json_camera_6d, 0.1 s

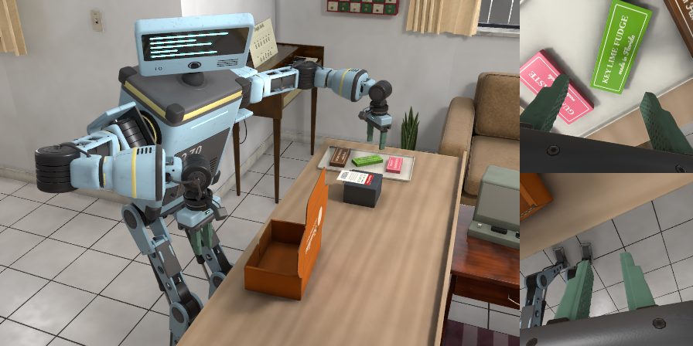R -143 182 1291, 2 88 47, -55 40 -73, 29. L 452 -120 2008, 2 88 47, -37 -43 83, 74. Base. Camera 935, -2 -88 -47
{"right": {"position": [-0.143, 0.182, 1.291], "rotation": [0.832, 0.246, -0.498, -0.555, 0.402, -0.728], "gripper": 0.029}, "left": {"position": [0.452, -0.120, 2.008], "rotation": [-0.930, 0.191, -0.314, -0.367, -0.428, 0.826], "gripper": 0.074}, "base": [0.000, 0.000, 0.000]}

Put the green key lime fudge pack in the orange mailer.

{"right": {"position": [-0.143, 0.182, 1.291], "rotation": [0.832, 0.246, -0.498, -0.555, 0.402, -0.728], "gripper": 0.029}, "left": {"position": [0.450, -0.118, 2.011], "rotation": [-0.947, 0.169, -0.272, -0.319, -0.437, 0.841], "gripper": 0.071}, "base": [0.000, 0.000, 0.000]}
